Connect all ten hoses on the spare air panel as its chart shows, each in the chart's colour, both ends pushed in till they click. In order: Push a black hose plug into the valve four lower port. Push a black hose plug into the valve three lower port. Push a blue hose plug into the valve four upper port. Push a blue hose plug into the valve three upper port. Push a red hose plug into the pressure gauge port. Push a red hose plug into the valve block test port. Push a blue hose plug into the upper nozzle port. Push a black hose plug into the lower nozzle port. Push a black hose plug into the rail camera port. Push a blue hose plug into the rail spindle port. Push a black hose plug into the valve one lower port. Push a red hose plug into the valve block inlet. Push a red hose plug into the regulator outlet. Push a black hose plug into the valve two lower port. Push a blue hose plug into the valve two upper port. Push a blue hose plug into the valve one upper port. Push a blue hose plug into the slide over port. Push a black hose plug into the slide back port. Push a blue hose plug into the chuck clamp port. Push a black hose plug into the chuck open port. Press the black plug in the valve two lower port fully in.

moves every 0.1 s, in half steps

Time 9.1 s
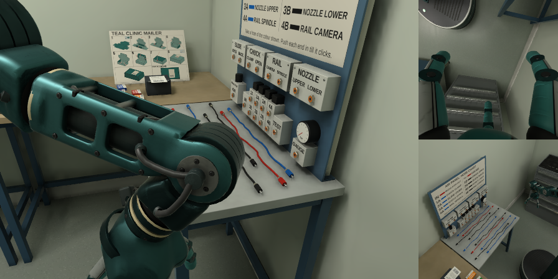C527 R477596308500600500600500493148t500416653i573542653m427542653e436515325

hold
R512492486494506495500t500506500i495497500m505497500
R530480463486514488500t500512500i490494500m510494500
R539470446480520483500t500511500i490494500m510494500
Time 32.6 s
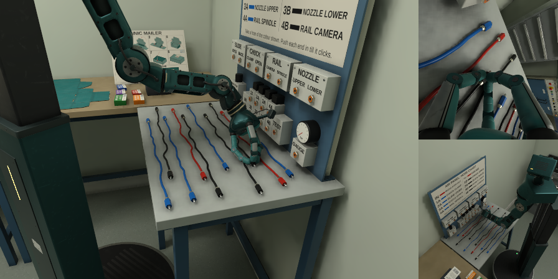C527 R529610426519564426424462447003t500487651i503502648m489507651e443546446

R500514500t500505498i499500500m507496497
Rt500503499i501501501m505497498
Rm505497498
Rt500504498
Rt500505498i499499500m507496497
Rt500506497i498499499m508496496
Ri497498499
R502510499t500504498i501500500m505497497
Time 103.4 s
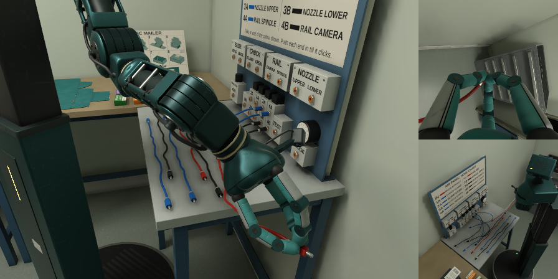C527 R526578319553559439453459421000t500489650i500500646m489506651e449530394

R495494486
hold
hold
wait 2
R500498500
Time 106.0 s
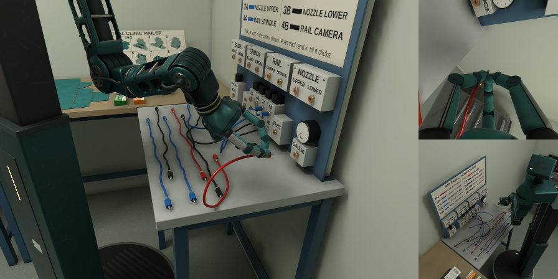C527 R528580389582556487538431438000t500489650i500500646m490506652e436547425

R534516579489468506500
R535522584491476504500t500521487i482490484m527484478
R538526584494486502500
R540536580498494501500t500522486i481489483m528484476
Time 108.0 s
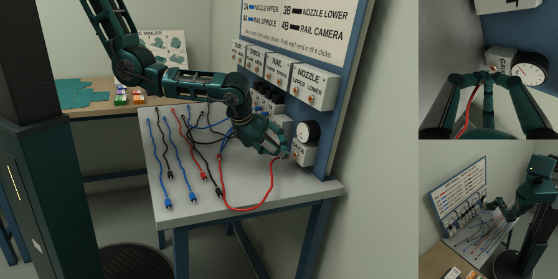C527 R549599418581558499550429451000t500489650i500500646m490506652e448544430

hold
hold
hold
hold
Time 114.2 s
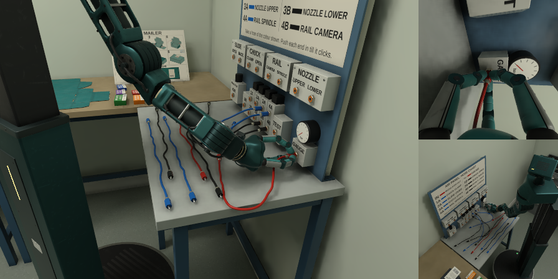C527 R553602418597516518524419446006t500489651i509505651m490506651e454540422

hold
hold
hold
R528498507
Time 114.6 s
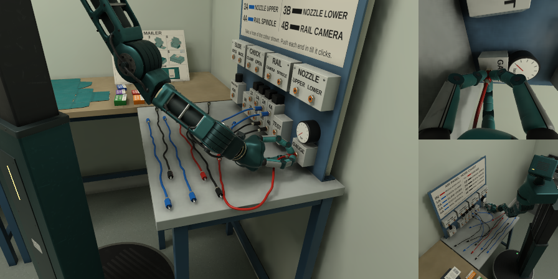C527 R553602418597516518524419446006t500489651i509505651m490506651e454540422

R518498504
R508498501
R500500500
R494500499
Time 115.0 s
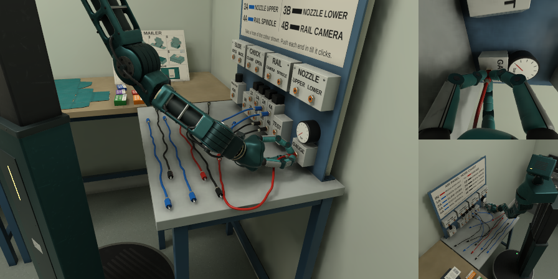C527 R553602418597517518524419447006t500488651i509505651m490506652e452541422

R494500499
R494500499
hold
hold
R497500500t500517491i479488485m522487485
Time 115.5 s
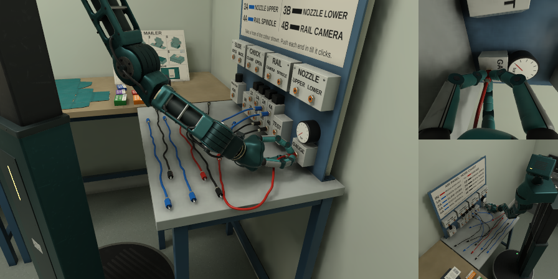C527 R552602418597516519524419447006t500488651i509505651m490506652e451541423

R498500501t500499500i499500500m501500500
R500500500i501500500m499500500
Rt500499499m499500499
Rt500499499i501500499m499500499
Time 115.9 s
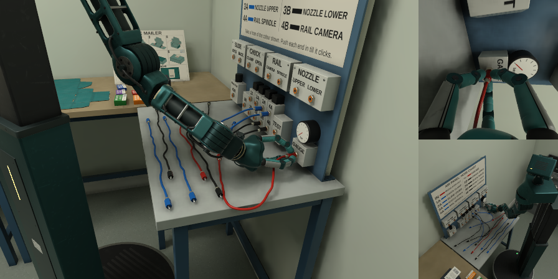C527 R552602418597516518524419447011t500486652i512507652m488507652e452541422

R498498501t500501499i499499499m501499499
R483494498t500495500i504503500m495503500
R464486492t500491501i509505500m491505500
R444474492t500490501i508505501
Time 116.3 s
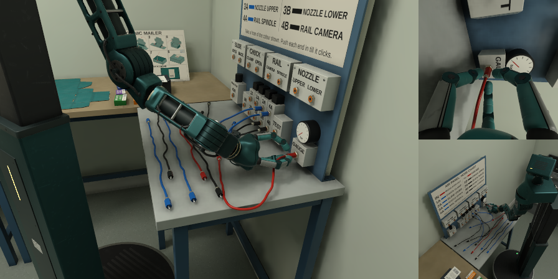C527 R548600417597517518524419447024t500479652i517510652m482510652e446544424

R432462493500500500500t500496501m496503501
R429448498501496504500
R429436506503492510500
R435432524504488515500
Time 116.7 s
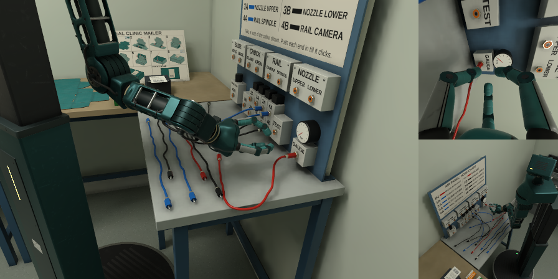C527 R533589417595522522531421447030t500477653i520512652m479512653e431549431

R442438543502486516500
R455448566502486516500
R464462585502486516500
R471472594502486516500
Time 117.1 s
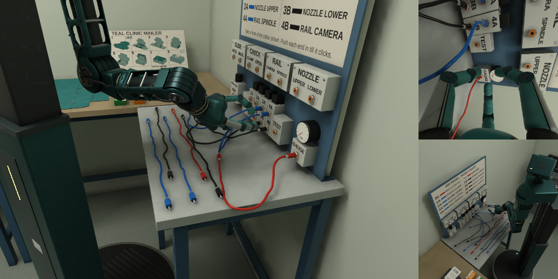C527 R523579432589534531545426450030t500477653i520512652m479512653e422551436

R475480596502486516500
R479484596504486515500
R480488597505486516500
R480494597503484518500
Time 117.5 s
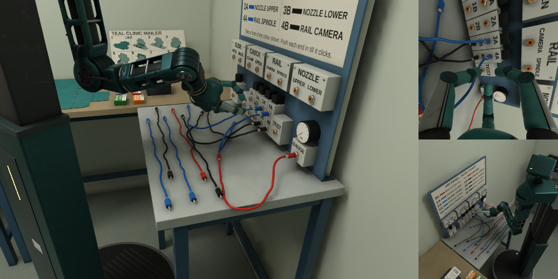C527 R518577453581543539558434453030t500477653i520512652m479512653e419551439

R482500599503484518500
R486508598502486516500
R488518597502486516500
R492532593503486518500
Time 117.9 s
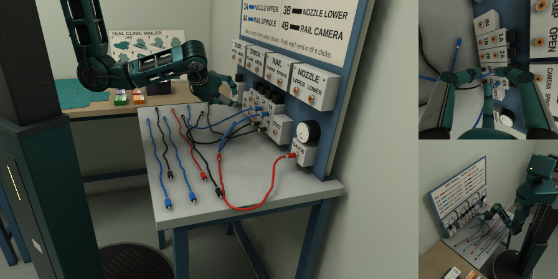C527 R515580473571552547570442459030t500477653i520512652m479512653e421551440

R499542588505486516500
R504554579503486518500
R510562570503486518500
R514562559503486518500
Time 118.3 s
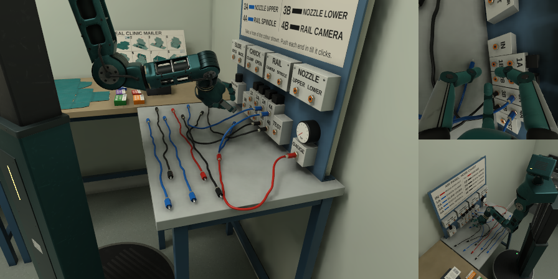C527 R516591490559559555580452464030t500477653i520512652m479512653e429550442

R518558547502486516500
R517550532501488514500
R514542525501490512500
R508526514502494509500
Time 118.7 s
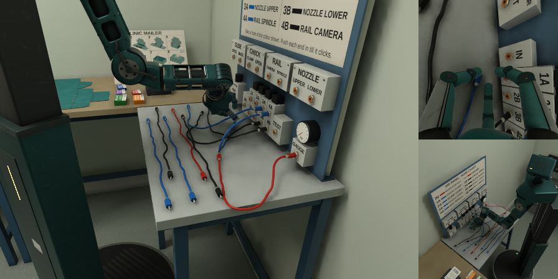C527 R519602497549564560587461471030t500477653i520512652m479512653e441547445

R504510505
R500502500
hold
hold
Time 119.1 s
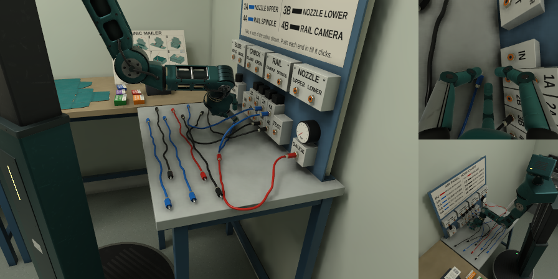C527 R519602497548564560588462471030t500477653i520512652m479512653e443547445

R511514494500498500500
R519528488
R517532490
R506528495t500503500i498499500m503498500
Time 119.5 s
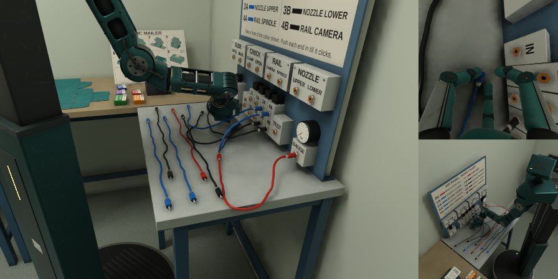C527 R522607495547564561588462472030t500477653i520512652m479512653e447545445

R500518500t500505500i496498500m505497500
R498510501t500505500i496498500m505497500
R498506501t500505500i496497500m505497500
R500506500t500502500i498499500m502499500
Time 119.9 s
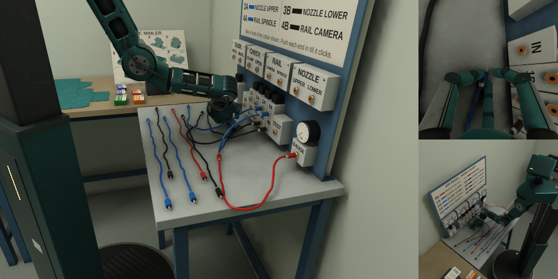C527 R522610496547564561588462472018t500483653i516509653m485509653e448545446

R500506500t500505498i493496497m508495496
R502508499
R500508500t500505498i494496497m508495496
R500508500
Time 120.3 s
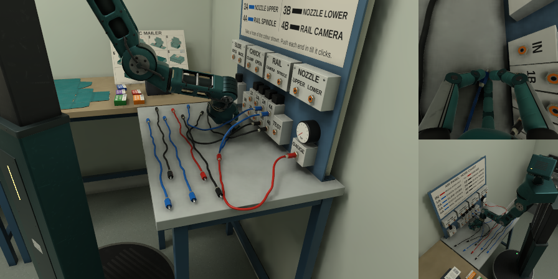C527 R522610496547564561588462472011t500485652i509505650m486508652e448544446

R500510500
R500512500
hold
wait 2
R500508500i501500500m506496497
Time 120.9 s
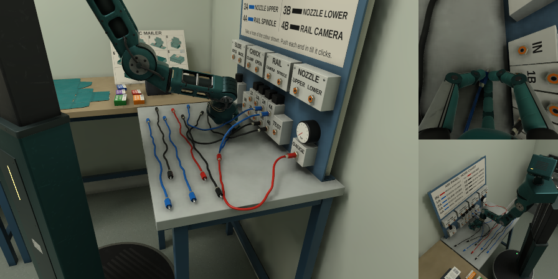C527 R522610496548563561588461472010t500485652i508505649m486508652e449544446

R500504500t500501500i504502502m503498499
Rt500498501i507504503m499501500
R500504500i505503503
Rt500504498i496498498m507496496
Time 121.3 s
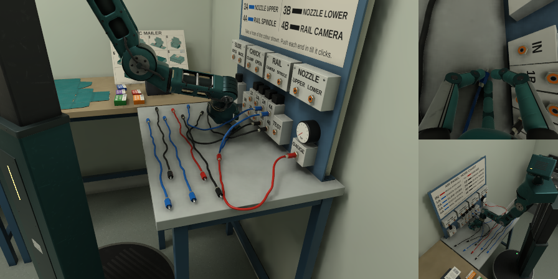C527 R522610496547564561588462472015t500484652i513508652m485508652e448545446

R500506500t500505498i493496497m509495496
Rm508495497
Ri498499499m507496497
R500506500
R500508500
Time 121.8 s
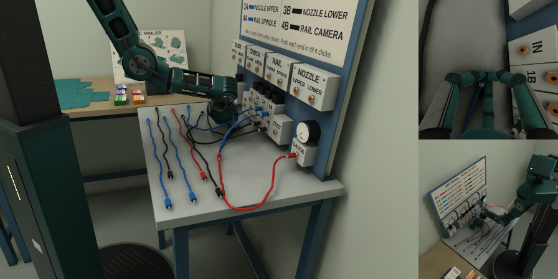C527 R522610496547564561588462472009t500485651i507504649m487508652e448545446

R500510500
R500512500
hold
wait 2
R500508500t500503499i501500501m505497498
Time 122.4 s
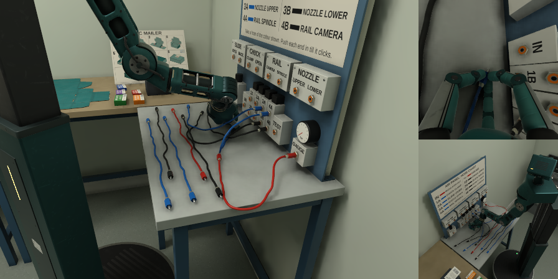C527 R522610496548563561588461472009t500485651i507504649m487508652e449544446

R500504500t500501500i504502502m502499499
R500502500t500498501i507504503m499501500
Ri505503503m501500501
R499504498t500503499i497498499m506497498
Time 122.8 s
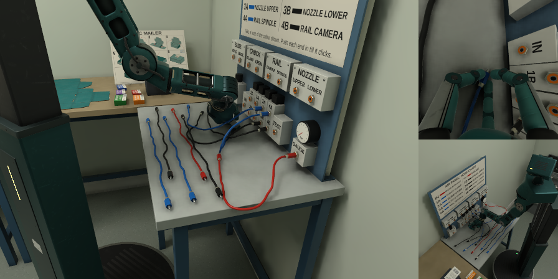C527 R522610496547564561588462472015t500484652i513507652m486508652e448545446

R497506500t500506498i492495496m509495496
Ri492495496
R500506500t500504498i497498499m506496497
R500506500
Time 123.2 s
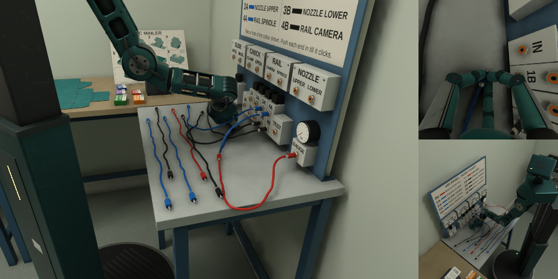C527 R522610495548564561588461472007t500485652i505503648m487508652e448545446

R500508500
R498510501
R498512501
hold
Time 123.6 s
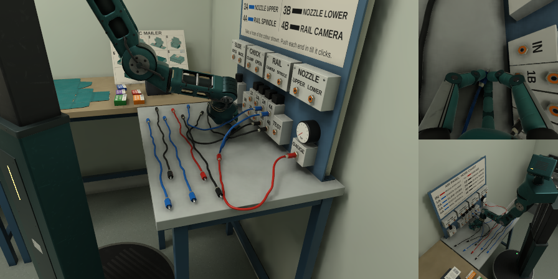C527 R522610495548563561588461472007t500485651i506503649m487508652e449544446

hold
hold
R497500502498496501500
R496488508498492501500
R494474522498488501500
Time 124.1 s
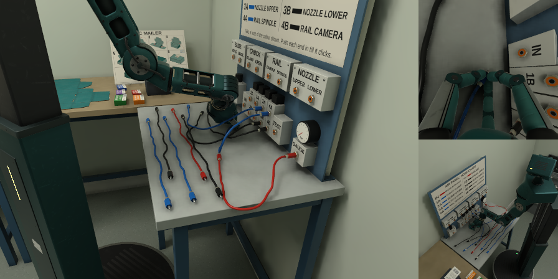C527 R521609497545564562589462475004t500487651i506503649m490506651e449545446

R488462537500484500500t500504499
R479464556500482500500t500503499i498499499m504498498
R472472573500482500500t500503499i497498498m505497497
R470482583500482500500t500500502i501501503m500500502
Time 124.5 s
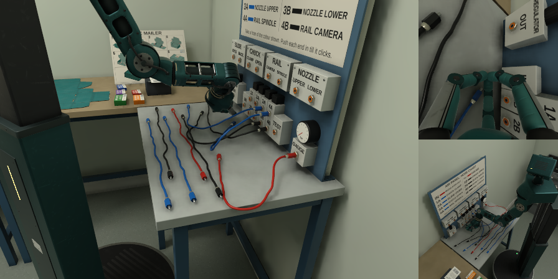C527 R516602509537564567591461487001t500490650i506503649m492505650e449544449

R469494586502480499500
R473504578503480500500t500501502i500500503m500500502
R476512568501480502500t500504501i497498501m503498501
R481518552500484500500t500504500m504498500
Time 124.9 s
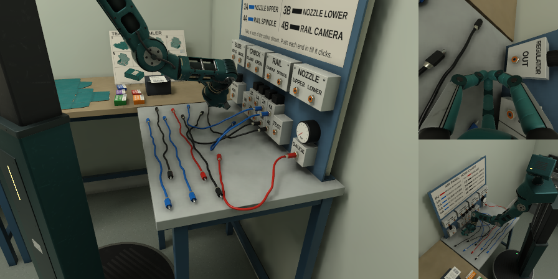C527 R511603525527564572592462499001t500491653i507504653m492505653e453541457

R489512526500490500500t500505500m505497500
Rt500506497i492496495m506496496
Ri492496496m506496496
hold
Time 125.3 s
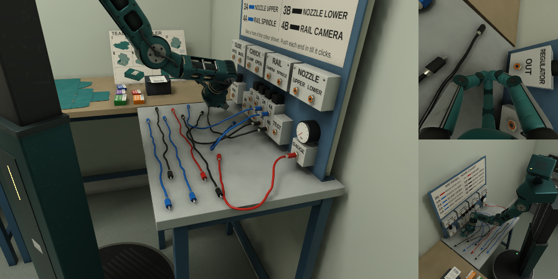C527 R510604527525564573592461502000t500492653i506504653m493504653e455540459

R498488491500502500500t500504498i495497497m504497497
R498470474501504502500t500497499i502501498m498501499
R506468451502508503500t500489500i510506499m491505500
R520486427501514502500t500487500i512507500m489506500
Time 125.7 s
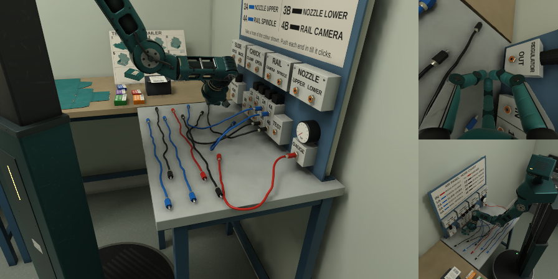C527 R511599520528564572593463497011t500485652i511506652m488507652e451542455

R530506417500514500500i510506500
R532514419499510498500
R526514428497506500500
R518514441497504500500
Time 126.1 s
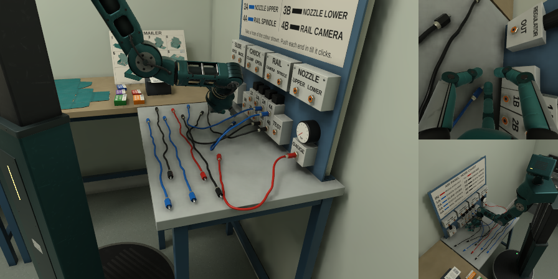C527 R517602503533564569592462492026t500478653i519511652m482511653e451543449

R512510459
R504504479
hold
R500500500
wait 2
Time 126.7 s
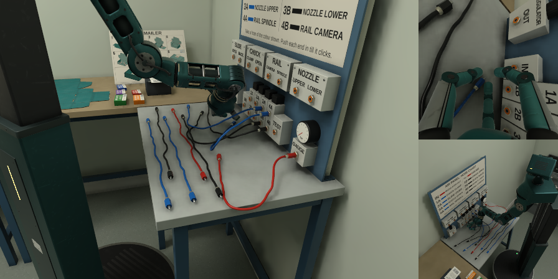C527 R518603499533564569592462491026t500478653i519511652m482511653e452543447

hold
R510512487500502500500
R520524477500504500500
R518530481
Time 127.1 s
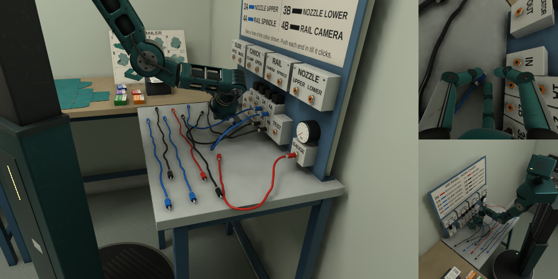C527 R520606497534564568592462490026t500478653i519511652m482511653e454542446

R508528494t500503500i498499500m503498500
R502520499t500505500i496498500m505497500
R500510500t500505500
R498504501t500504500i496498500m503498500
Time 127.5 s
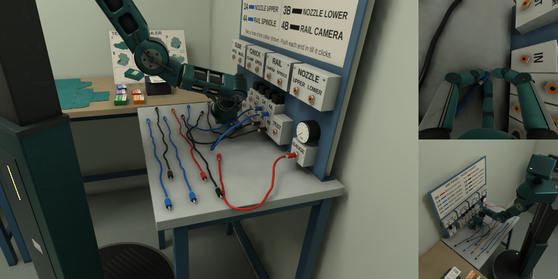C527 R521609496534564568592462490017t500483653i516509652m486508653e456541446

R498504501t500503499i497498499m504498498
R500506500t500508496i490494495m511494494
R500506500
R500506500t500504498i497498498m506496497
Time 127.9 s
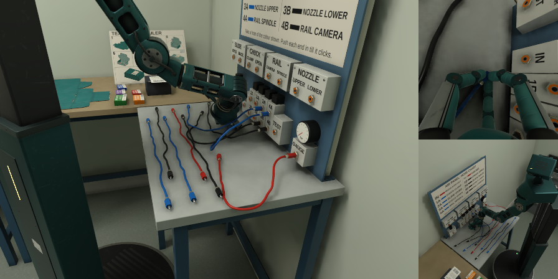C527 R521610496534564569592462490007t500486652i507504648m488507651e457540446

R499506498t500506497i498499499m509495496
R499508498t500513493i491495494m517490489
R500510500t500521488i482489486m526485481
Rt500526483i479488481m532482473
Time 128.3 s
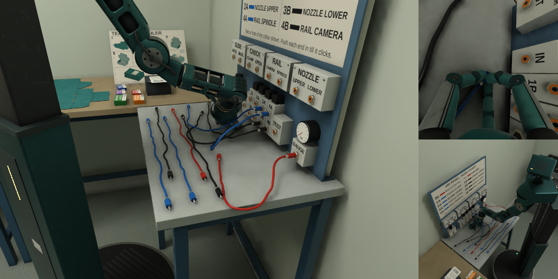C527 R521610497535564569592462490002t500487651i502501645m489506651e457540446

Rt500528481i478487480m534480470
Rt500529480i478487480m534480468
hold
hold
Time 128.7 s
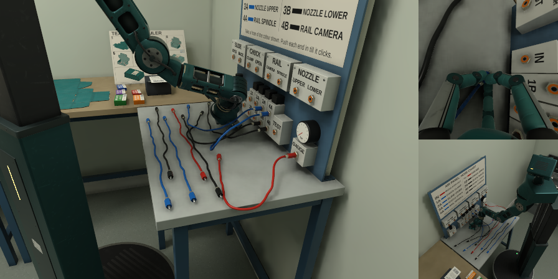C527 R521610496535564569592461490000t500488650i501501644m490506651e457540446

R497498502498498501500
R493482510498496501500
R488466531500492500500
R482460553500488500500t500525484i481489482m533481471
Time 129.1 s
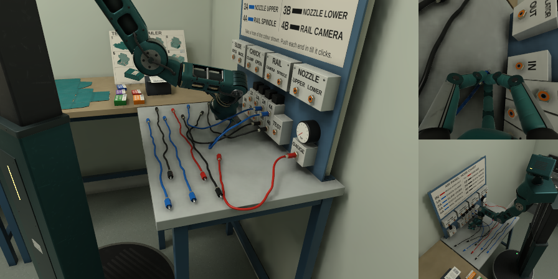C527 R519605501532564570592462493000t500489650i500500644m490506651e455541447

R475466576500488500500t500520488i486492488m527484478
R468476591500488500500t500519490i488493490m526485480
R468490597502488499500
R470504590502488499500t500517491i490494492m524486483
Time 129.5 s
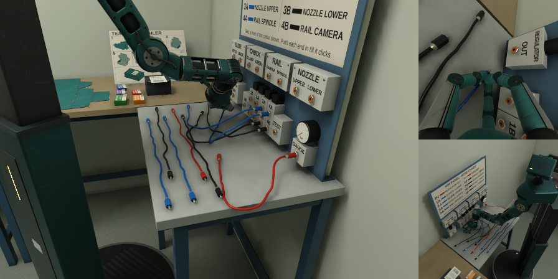C527 R513602519526564572592461501000t500489651i500500645m490506651e454541454

R475520574501488502500t500513493i494497496m520488487
R480528557501488502500t500517491i490494493m523486483
R488532537500490500500t500520488i487492488m527484478
R493530520500492500500t500516490i488493490m523487483
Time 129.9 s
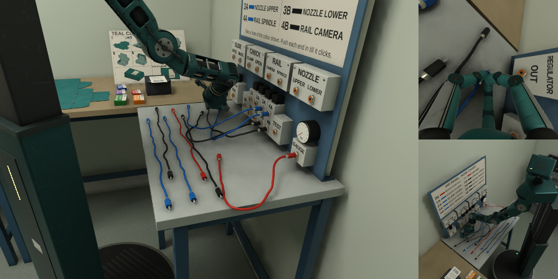C527 R509608530520564574592462508000t500489651i500500645m490506651e459536462

R498520507t500506497i496498497m508495495
R498506501500498500500t500499500i501500500m499500500
Rt500499500i502501500m499501500
R499502498t500498500i502501500m498501500
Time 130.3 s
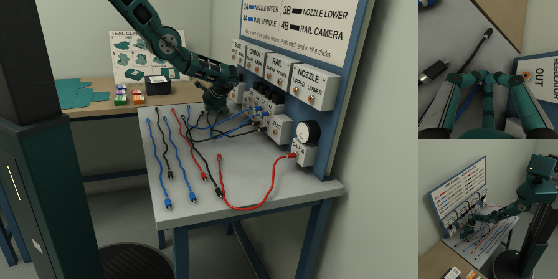C527 R509609531519564574592462510002t500487651i501501645m488507652e462534464

Rt500498500i503502501m498501500
Rt500494500i508504502m494504500
Rt500491501i511507505m492505501
Rt500492501i512507505
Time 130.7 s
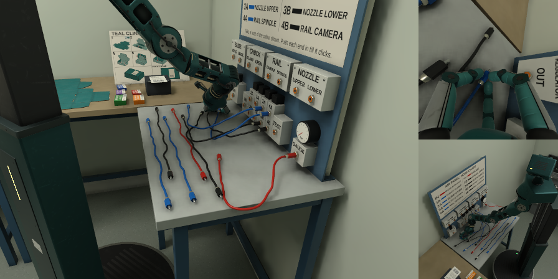C527 R509609531519564574592462510019t500480651i510506648m482510652e462534464

Rt500497501i509505505m497502501
Rt500498501i506504503
R500500500
R500496500t500498501i502501501
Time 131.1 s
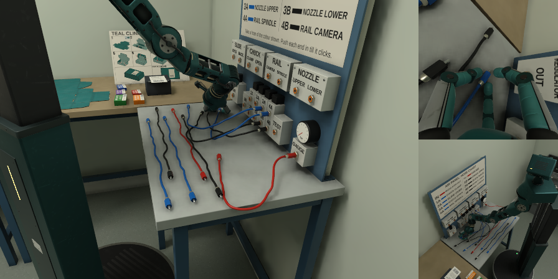C527 R509609531519564574592462510027t500478652i518510652m481511653e462534464

R500488500
R498478501i501501500
R488470504t500501500
R479468506
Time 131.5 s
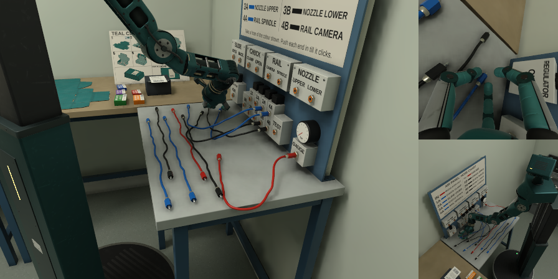C527 R507604531519564574592462510028t500477653i519511652m480511653e459536462

R484478505
hold
hold
hold
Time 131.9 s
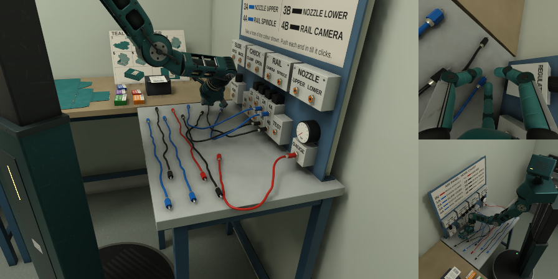C527 R506602531519564574592462510028t500478653i519511652m480511653e455539461

hold
hold
hold
R500498500
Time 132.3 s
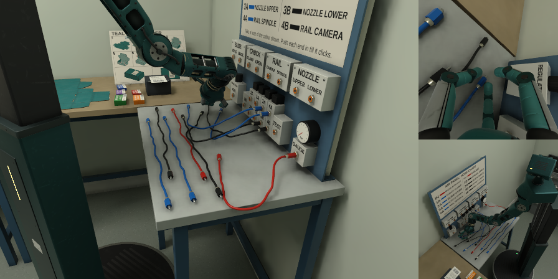C527 R506602531519564574592462510028t500478653i519511652m480511653e455539461

hold
hold
hold
hold
R500496500
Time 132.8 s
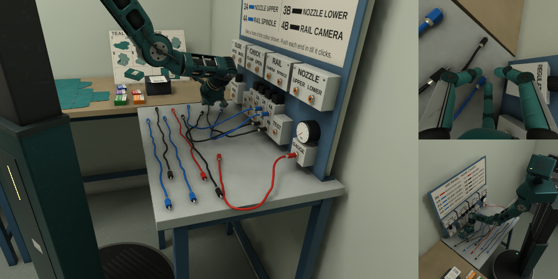C527 R506602531519564574592462510028t500478653i519511652m480511653e455539461

R500482500e500484500
R500468500e500466500
R500464500e500458500
R499474498e500470500
